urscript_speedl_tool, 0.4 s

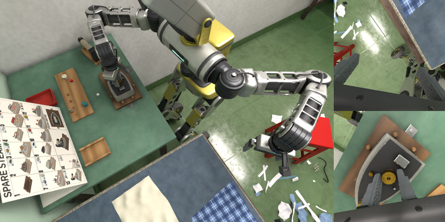R -248 762 523, 0 100 0, -18 0 -98, 29. L 347 716 162, 0 100 0, -95 0 30, 110. Base. Camera 863, -1 90 43, 100 1 0

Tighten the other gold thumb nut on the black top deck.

speedl(in_tool([0.000, 0.000, 0.000, 0.00, 0.00, 0.00]), a=5) # right
rq_move(254) # right
speedl(in_tool([0.000, 0.000, 0.000, 0.00, 0.00, 0.00]), a=5) # left
rq_move(0) # left
set_base([0.000, 0.000, 0.000])
